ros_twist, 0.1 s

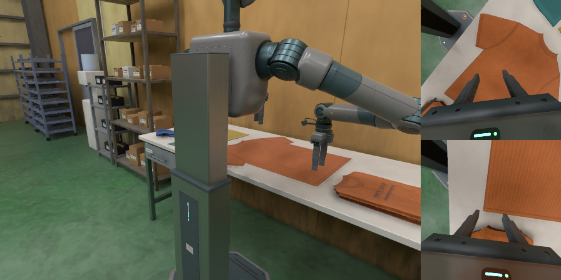R 400 -249 895, -1 0 -100, 100 3 -1, 68. L 437 129 1043, 0 0 -100, 58 81 0, 68. Base. Camera -703 -687 1356, 65 70 -30, 73 -69 -1

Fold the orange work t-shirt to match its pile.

right_twist: {linear: {x: 0.000, y: -0.002, z: -0.028}, angular: {x: 0.03, y: 0.00, z: 0.00}}
right_gripper: {position: 0.062}
left_twist: {linear: {x: -0.106, y: 0.115, z: -0.145}, angular: {x: 0.04, y: -0.02, z: -0.63}}
left_gripper: {position: 0.062}
cmd_vel: {linear: {x: 0.000, y: 0.000}, angular: {z: 0.00}}
